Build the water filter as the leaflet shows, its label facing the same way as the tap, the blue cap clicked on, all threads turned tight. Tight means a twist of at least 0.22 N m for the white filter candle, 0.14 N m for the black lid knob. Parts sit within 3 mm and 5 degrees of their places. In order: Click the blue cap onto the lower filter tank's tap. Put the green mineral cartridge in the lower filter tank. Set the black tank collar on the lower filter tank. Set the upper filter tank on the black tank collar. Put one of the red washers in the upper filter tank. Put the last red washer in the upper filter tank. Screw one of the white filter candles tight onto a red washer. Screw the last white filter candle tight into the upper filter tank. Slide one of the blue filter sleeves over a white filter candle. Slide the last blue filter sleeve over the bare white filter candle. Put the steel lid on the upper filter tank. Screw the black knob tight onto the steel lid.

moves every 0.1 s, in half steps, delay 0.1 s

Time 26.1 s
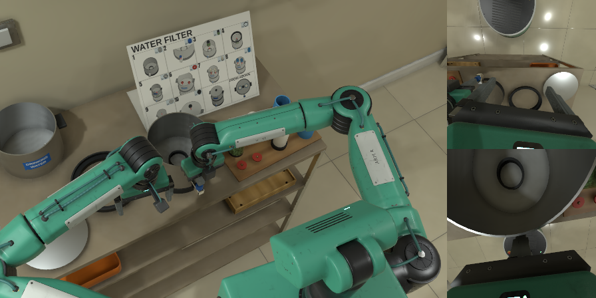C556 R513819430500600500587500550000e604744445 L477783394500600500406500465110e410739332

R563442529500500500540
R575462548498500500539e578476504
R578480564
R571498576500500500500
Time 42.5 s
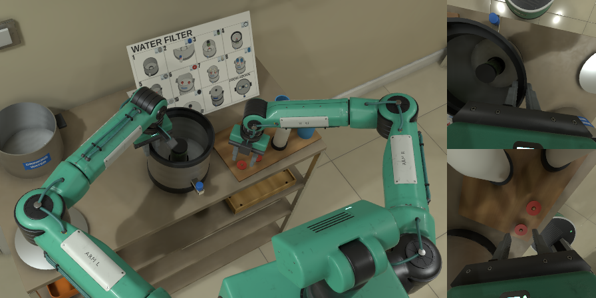C556 R547833458496599490594500466047e637749446 L477806447501600500414501450017e428749367

L500500498500500500519
hold
hold
hold
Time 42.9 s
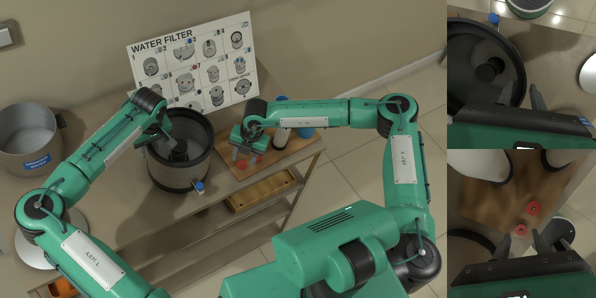C556 R547833458496599490594500466047e637749446 L477806447501600500414501450036e428749367

L502486498
L502466498
L500454498500498500500
L496456498500494500500
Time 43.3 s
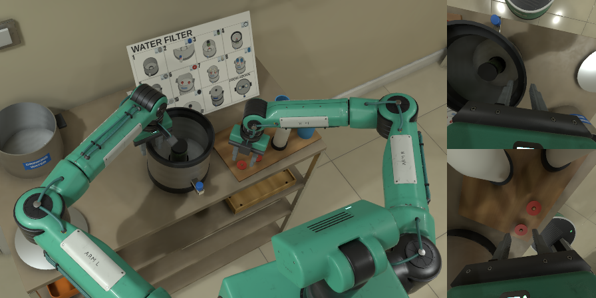C556 R547833458496599490594500466047e637749446 L477802447501600500414501450036e428748367

L482464496500484500504e498482498
L462472496500472500500e493482491
L442482496500466500500
L424490494500462500500
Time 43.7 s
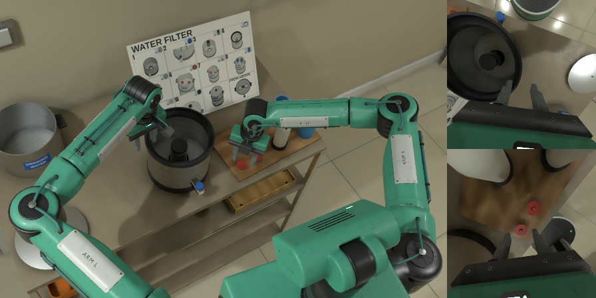C556 R547834458496599490594500466047e636749446 L471795447501600500422500437040e427744366

L414496493500462500500
L406502494500462500500
L402508494500462502500e481504472
L400510494500462502500e483500472
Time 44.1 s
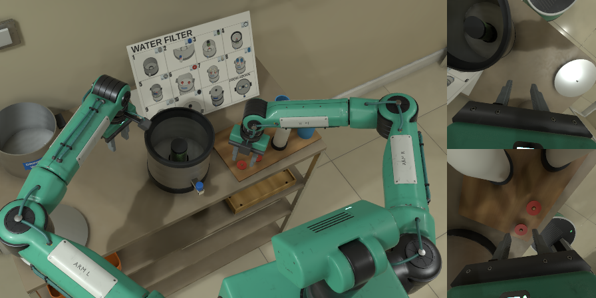C556 R547833458496599490594500466047e637749446 L452795446501600500442500418040e422744359

L396512493502462500500
L394514493502462500500
L392516495500462500500
L390516495500462502500
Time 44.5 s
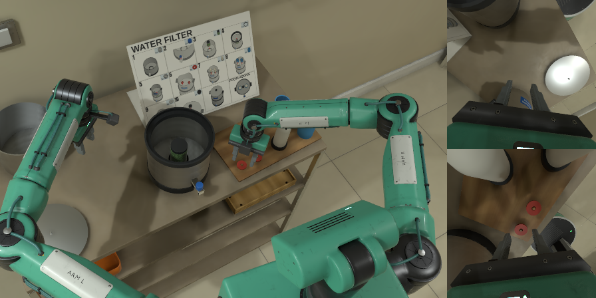C556 R547833458496599490594500466047e637749446 L430798444501600500468501405040e418745352

L392516495500462502500e500504500
L392514493500462502500
L394512493500462502500
L396512493502462500500
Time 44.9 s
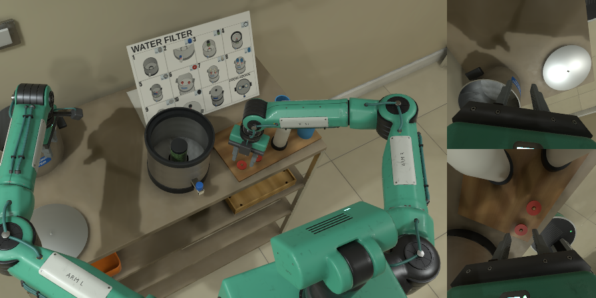C556 R547834458496599490594500466047e637750445 L409802443500600500492500400040e417747350

L410512495502468500500
L432508497500476502500
L462502498500484502500
L486498499
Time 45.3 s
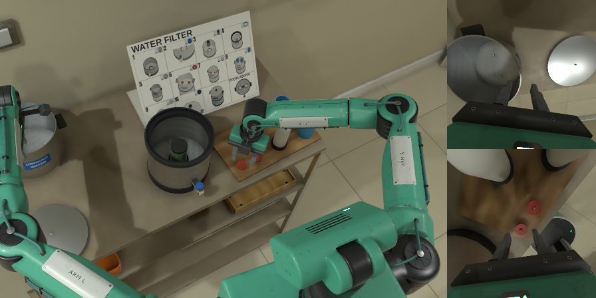C556 R547833458496599490594500466047e637750445 L388805442501600500517500401040e418749353

hold
hold
L504498498
hold
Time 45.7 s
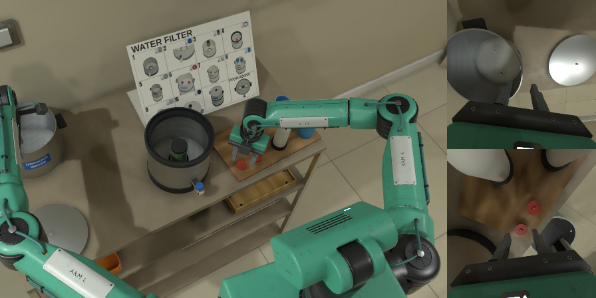C556 R547833458496599490594500466047e637750445 L387805442500600500519500402040e419749354

L504502498
L504518498
L504538500
L504556500
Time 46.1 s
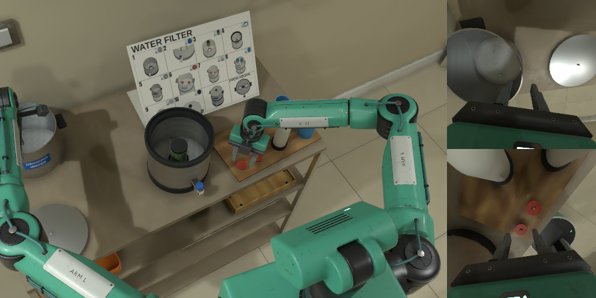C556 R547833458496599490594500466047e637750445 L387808442500600500519500402040e419750354

L504564498
L504566496
L502560498
L502542498
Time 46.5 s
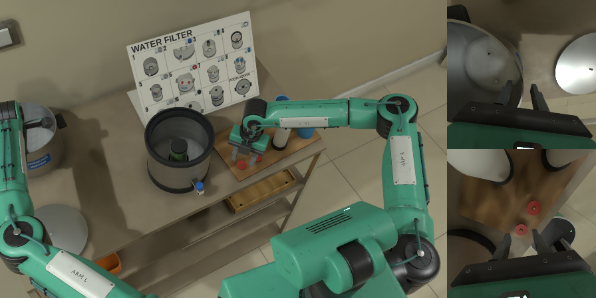C556 R547833458496599490594500466047e637750445 L388820442500600500519500402040e420757355

L502524498
hold
hold
L504496498500500502460
